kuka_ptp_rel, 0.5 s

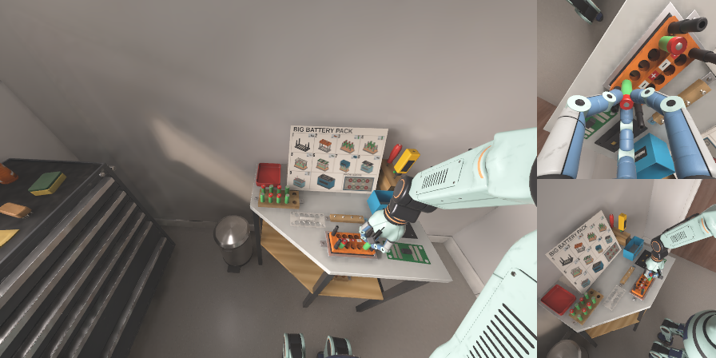R joints 18 13 124 5 34 -32, 350 -116 93, 0 0 -100, 98 18 0, 13, tips 0 -14 146, 12 7 146, -13 8 146. Torso joints 253. Base. Camera 54 215 682, 69 5 -72, 7 -100 0

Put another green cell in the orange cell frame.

PTP_REL {A1 -0.07, A2 1.50, A3 0.30, A4 0.24, A5 -1.80, A6 -0.22}
GRIP(0.3)
